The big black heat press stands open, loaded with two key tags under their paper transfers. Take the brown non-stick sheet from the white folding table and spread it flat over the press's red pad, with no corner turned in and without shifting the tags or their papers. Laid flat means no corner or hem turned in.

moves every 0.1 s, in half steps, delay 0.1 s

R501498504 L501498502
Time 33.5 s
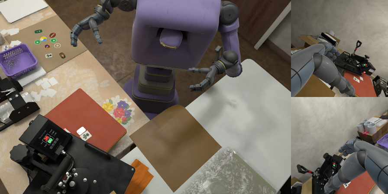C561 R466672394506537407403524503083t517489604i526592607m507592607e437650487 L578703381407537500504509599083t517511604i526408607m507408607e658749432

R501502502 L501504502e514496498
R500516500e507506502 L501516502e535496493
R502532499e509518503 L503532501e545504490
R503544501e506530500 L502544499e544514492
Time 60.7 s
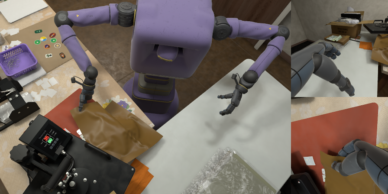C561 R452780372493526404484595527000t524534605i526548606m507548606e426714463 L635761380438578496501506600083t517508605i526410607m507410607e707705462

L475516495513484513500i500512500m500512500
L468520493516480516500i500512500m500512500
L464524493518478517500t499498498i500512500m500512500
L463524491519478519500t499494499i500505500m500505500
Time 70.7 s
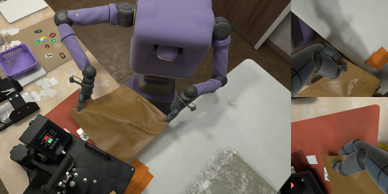C561 R451778371494526404484595527000t524534605i526548606m507548606e426714464 L564784365423518439486402489000t524465605i526452606m507452606e649778431

R501496502
hold
hold
hold
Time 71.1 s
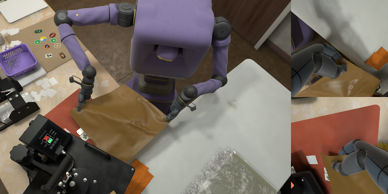C561 R451778371494526404484595527000t524534605i526548606m507548606e426714464 L564784365423518439486402489000t524465605i526452606m507452606e649778431

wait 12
R492496494 L491498499498498501500
R481496487 L481496494
R474498483499498498500 L472496490500498500500
R469496481 L469498489
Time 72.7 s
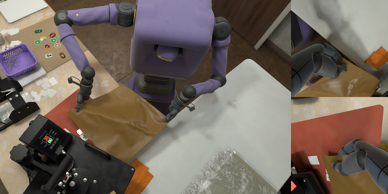C561 R448778369494526404484595527000t524534605i526548606m507548606e426714464 L561783364423517438487401490000t524465605i526452606m507452606e645778430

R466496479500498500500 L469498489500498500500
R468496479 L469496489501496502500
R469496481498498501500 L469496489e473490481
R470496480 L470498491500498500500e483482472
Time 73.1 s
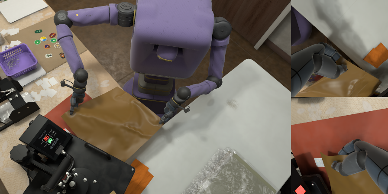C561 R441778364496526404484595527000t524534605i526548606m507548606e426714463 L554783362424517437487401489000t524465605i526452606m507452606e639778428

R476498485500498500500 L474498492e488482475
R482496489 L483498493500498500500e489486480
R490494495 L491496499e494492489
hold
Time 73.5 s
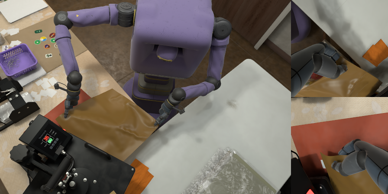C561 R435778360497526403484595526000t524534605i526548606m507548606e427713462 L548784359425517436487401489000t524465605i526452606m507452606e636774423

hold
hold
hold
hold
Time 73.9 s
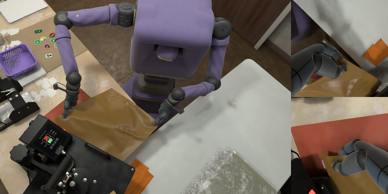C561 R435778360497526403484595526000t524534605i526548606m507548606e427713462 L548783359425517436487401489000t524465605i526452606m507452606e636774422

R505498503
hold
hold
hold
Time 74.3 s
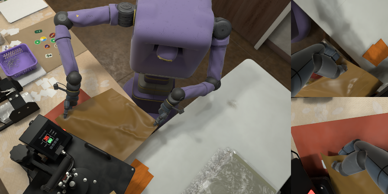C561 R435778360497526403484595526000t524534605i526548606m507548606e427713461 L548783359425517436487401489000t524465605i526452606m507452606e636774422

hold
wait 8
R489496497 L489496499e494488487
R473496494497498499500 L474494498500498500500e485478473
R459498490 L459494496e475474468
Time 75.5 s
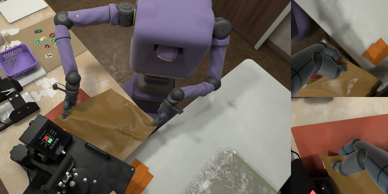C561 R432778359498525403484595525000t524534605i526548606m507548606e427713461 L545783359426517435487401489000t524465605i526452606m507452606e635772420

R450498489497498499500 L450496495500498500500e464472467
R451496486497498499500 L450494495502498499500e460470469
R451496486497498499500 L454494496502498499500e461468471
R454496488497498499500e505510488 L454494496500498500500e462468472
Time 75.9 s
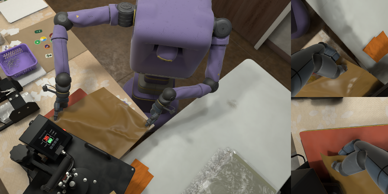C561 R422778356499524403485596524000t524534605i526548606m507548606e427713461 L535783358427518434487402488000t524465605i526452606m507452606e629767415

R454498488497498499500 L456494495499498498500e460466475
R456498489497498499500 L459496496501498497500e461466477
R463496489497498499500 L463494495502498499500e464466480
R465496490497500499500 L465496495e465466482
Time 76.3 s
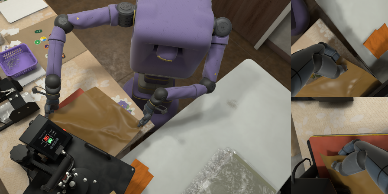C561 R412779353501523403486597522000t524534605i526548606m507548606e428715458 L525783356428519433486402487000t524465605i526452606m507452606e621760409

R467496488497500497500 L465496495502498499500e463464484
R465498488 L465496497e460464488
R463498491499498498500 L465494497e461464490
R465496490499498498500 L465494495502500499500e457464491
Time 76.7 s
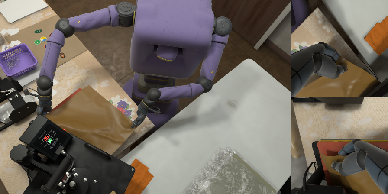C561 R404779350502521402488597521000t524534605i526548606m507548606e429717454 L517782355429520433485402486000t524465605i526452606m507452606e613752406

R467498490499498498500 L465496495e456464493
R472498490499498498500 L470496497501500497500e458470499
R477496493 L476496497e463478503
R487494498 L487496500
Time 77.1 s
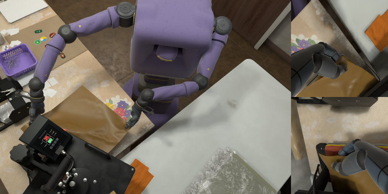C561 R396780347504521402490597521000t524534605i526548606m507548606e432722449 L509782353429522433484403485000t524465605i526452606m507452606e604745405

L499496503500498500500
L503496503
hold
hold
hold
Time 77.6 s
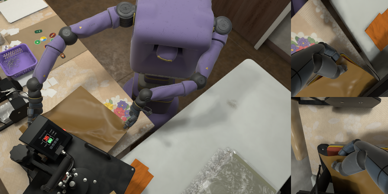C561 R395779347504521402490597521000t524534605i526548606m507548606e433723447 L508782353430522432484403485000t524465605i526452606m507452606e602744405

hold
R505494503
hold
R503494503
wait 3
Lt491513501i500490500m500492500
Lt490515501i500489501
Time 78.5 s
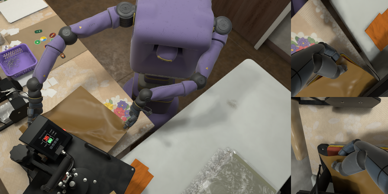C561 R395779347504521402490597521000t524534605i526548606m507548606e433723447 L508782353430522432484403485000t524465605i526452606m507452606e602744405

Lt490514501i500489501
Lt498504500i500496500
Lt501499500i500499500
Li500501500m500501500
Lt502498500
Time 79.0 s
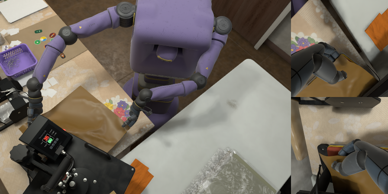C561 R395779347504521402490597521000t524534605i526548606m507548606e433723447 L508782353430522432484403485018t516477606i526443606m507443606e602744405

Lt501499500
L506498506
L513498513e513498494
L518500517e520496491
L521500519e522496491
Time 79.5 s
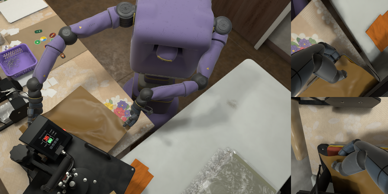C561 R395779347504521402490597521000t524534605i526548606m507548606e433723447 L510782355430522432484403485017t517476606i526444606m507444606e603744404

L521502520e523498493
L523506520
L526510523
L531512524
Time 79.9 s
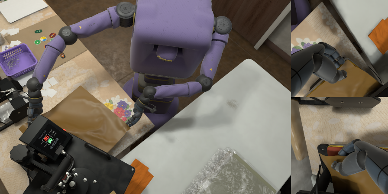C561 R395779347504521402490597521000t524534605i526548606m507548606e433723447 L515785359430522432484403485017t517476606i526444606m507444606e611745402

L536514522498502501500
L543516522
L553520521499502503500
L562522522499504503500
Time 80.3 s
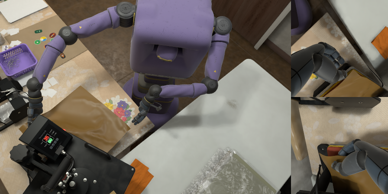C561 R395779347504521402490597521000t524534605i526548606m507548606e433723447 L523788363429521433484402486017t517476606i526444606m507444606e618747402

L568522522497504503500
L568522522497504503500
L566522521499504503500e566510510
L561520518499504503500e561506512
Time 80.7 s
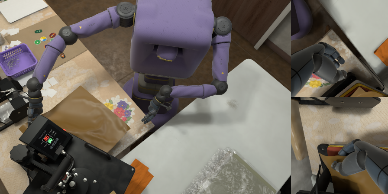C561 R395779347504521402490597521000t524534605i526548606m507548606e433723447 L537794368427519435486402487017t517476606i526444606m507444606e634752404

L549516516
L536512514499502503500
L523506507e521514512
L511500503
